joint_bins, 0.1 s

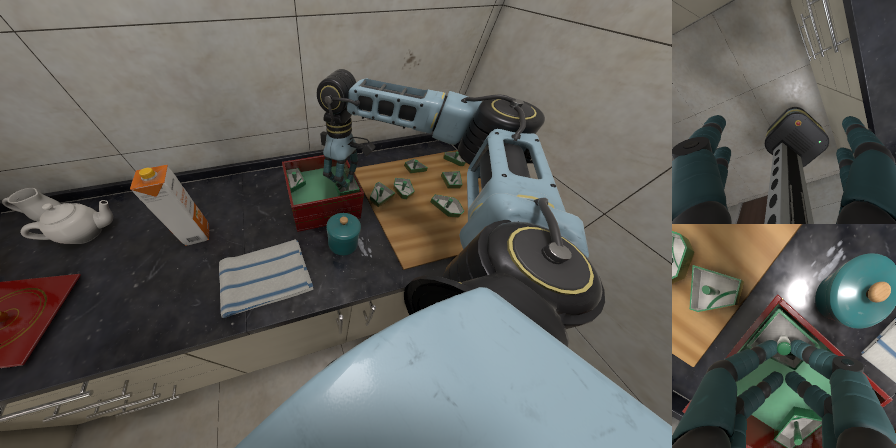R joints 93 67 -91 93 -88 96 98, 474 -376 886, -7 -2 -100, -30 95 0, 10, tips 18 -13 131, 19 13 131, -19 9 130, -19 -9 129. L joints 114 109 -96 133 -84 108 -23, 289 406 940, 0 0 -100, 67 -74 0, 112, tips 19 66 131, 19 -66 131, -19 -66 131, -19 66 131. Torso joints 604. Base. Head -40 52. Camera 110 -48 1298, 47 -40 -78, -64 -77 0

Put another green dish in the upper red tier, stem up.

125 128 127 128 127 125 128 0 128 128 128 128 128 128 128 128 128 128 128 128 128 128 128 128 128 128 128 255 128 128 128 128 128 128 128 128 128 128 128 128 128 128 128 128 128 128
